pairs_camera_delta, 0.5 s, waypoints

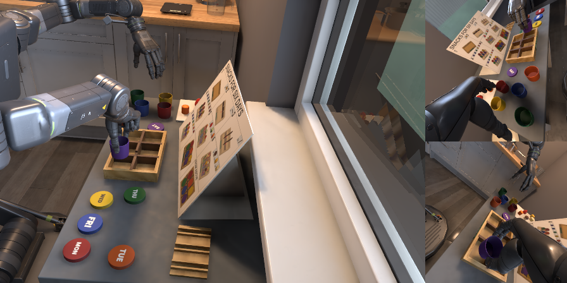R -253 0 912, -8 82 56, 1 -56 83, 45, tips 16 15 124, 23 75 126, 6 74 125, -10 43 56, -22 41 51. L -249 -262 1229, -8 82 57, -68 -46 57, 96, tips 15 12 123, 21 -106 124, 4 -106 125, -13 -107 122, -28 -104 102. Base. Camera 641, 8 -82 -56

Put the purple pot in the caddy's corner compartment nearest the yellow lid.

R: position x=-2 y=+10 z=+9 rotation rx=+0.7 ry=-0.4 rz=-0.2 grip=-15 thumb thumb_x=+1 thumb_y=+9 thumb_z=-1 index index_x=+0 index_y=-4 index_z=-1 middle middle_x=+0 middle_y=-5 middle_z=-1 ring ring_x=+0 ring_y=+0 ring_z=+0 little little_x=+0 little_y=+0 little_z=+0 | L: position x=+0 y=+0 z=-1 rotation rx=+0.1 ry=+0.0 rz=+0.0 | base forward=+0 left=+0 turn_left=+0.0
